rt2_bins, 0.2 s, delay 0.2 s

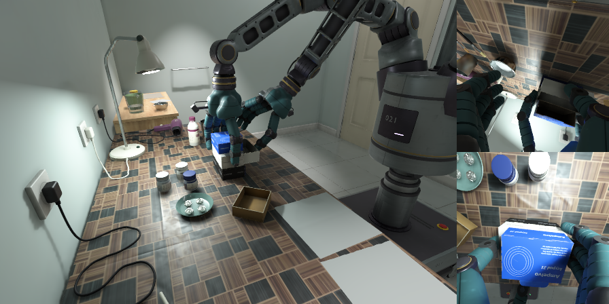R 918 -111 89, 4 0 -100, 7 -100 0, 146, tips 0 -91 231, 37 79 235, 0 83 234, -37 79 234. L 783 -191 108, 60 -24 -76, -1 95 -31, 154, tips 0 94 232, 37 -89 235, 0 -89 234, -37 -89 235. Camera 1160 661 453, -28 -86 -42, -94 33 -4

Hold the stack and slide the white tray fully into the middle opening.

0 128 128 128 128 128 128 90 128 130 129 128 126 128 128 128 128 128 128 128 128 128 128 128 127 128 63 128 127 128 128 128 128 128 128 128 128 128 128
